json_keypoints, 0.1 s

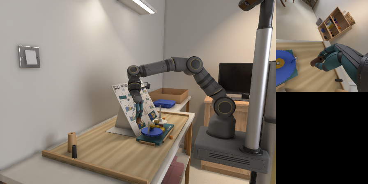R 419 292 156, 2 1 -100, -54 84 0, 12, tips 13 26 104, 21 53 105, 5 49 105. Base. Camera 83 1034 391, 41 -90 -15, -91 -42 1
{"arm": {"points": [417.4, 291.8, 276.5, 428.1, 278.7, 156.6, 410.7, 306.1, 156.4], "thumb": [12.9, 26.3, 104.3], "index": [20.6, 53.3, 105.3], "middle": [4.8, 49.3, 105.0]}, "base": [0.0, 0.0, 0.000]}

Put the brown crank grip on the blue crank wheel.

{"arm": {"points": [388.4, 255.6, 300.0, 396.2, 248.1, 180.1, 381.7, 261.9, 179.9], "thumb": [14.1, 38.9, 100.4], "index": [19.3, 46.6, 103.5], "middle": [4.7, 44.3, 103.0]}, "base": [0.2, 0.1, 0.000]}
